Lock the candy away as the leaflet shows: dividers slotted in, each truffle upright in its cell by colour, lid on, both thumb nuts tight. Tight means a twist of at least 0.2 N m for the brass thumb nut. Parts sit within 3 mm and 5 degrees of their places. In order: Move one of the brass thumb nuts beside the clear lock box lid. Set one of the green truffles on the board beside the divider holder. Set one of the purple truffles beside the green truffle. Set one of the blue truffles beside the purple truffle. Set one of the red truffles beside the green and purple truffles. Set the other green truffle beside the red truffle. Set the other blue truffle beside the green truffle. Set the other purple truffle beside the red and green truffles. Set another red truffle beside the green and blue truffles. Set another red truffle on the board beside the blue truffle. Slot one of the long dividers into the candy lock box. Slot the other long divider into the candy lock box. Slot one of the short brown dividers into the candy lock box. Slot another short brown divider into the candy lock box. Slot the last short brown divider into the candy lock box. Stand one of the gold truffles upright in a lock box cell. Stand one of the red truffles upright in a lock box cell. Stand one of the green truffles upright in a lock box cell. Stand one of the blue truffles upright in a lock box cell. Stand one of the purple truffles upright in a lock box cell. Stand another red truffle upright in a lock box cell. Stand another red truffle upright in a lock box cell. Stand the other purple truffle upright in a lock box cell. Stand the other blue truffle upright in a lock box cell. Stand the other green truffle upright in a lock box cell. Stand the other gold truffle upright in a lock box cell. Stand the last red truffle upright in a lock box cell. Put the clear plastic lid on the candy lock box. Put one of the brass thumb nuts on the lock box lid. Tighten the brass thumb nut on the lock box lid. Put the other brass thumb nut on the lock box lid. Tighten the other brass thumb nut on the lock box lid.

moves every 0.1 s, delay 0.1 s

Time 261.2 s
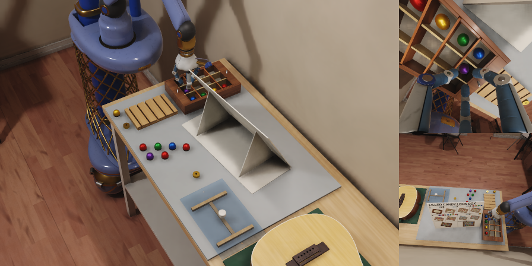C547 R489836632500600500423500436032t500476647i520512647m479512647e449714671

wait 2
R499508502500497500500t500506500i495497500m505497500
R498515503500494500500
R498514502500494500500t500506500i495497500m506497500
R498510502500495499500t500506500i495497500m506497500
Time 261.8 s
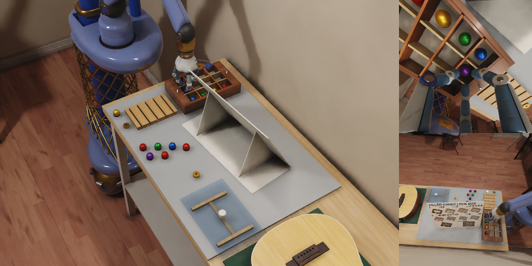C547 R488840632500600500426500433025t500480647i518510647m482510647e450715670

R498505501t500506500i495497500m506497500
R499502500t500506500i495497500m506497500
Ri497498499m503498499
Rt500505498i494497497m506497497
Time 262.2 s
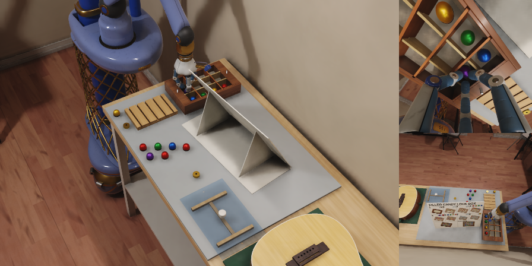C547 R488842633501600500429500429012t500487647i512507647m488507647e451716669

Rt500502500i497499500m502499500
Rt500503498i496498498m504498498
Rt500505497i493496496m507496496
Rt500499500i501500500m500500501
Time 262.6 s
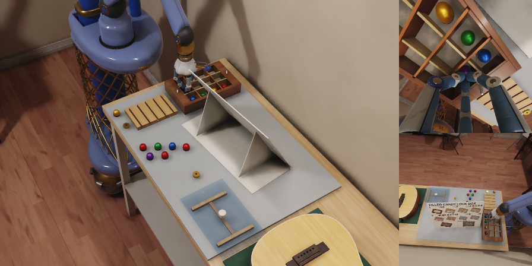C547 R488843633501600500429500429000t500492645i507504645m493504645e451716669

Rt500498501
Ri502501502
Rm499501500
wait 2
R500502500
R499504500
R499504500
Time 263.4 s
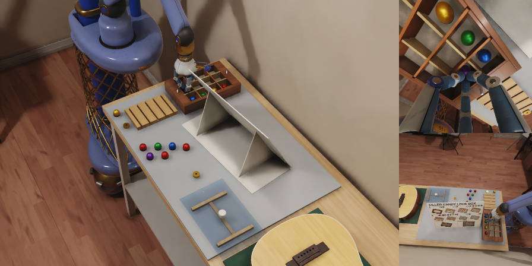C547 R488843633501600500429500429005t500490646i509505647m491505646e451716669

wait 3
Rt500500501
hold
hold
R500501500
hold
hold
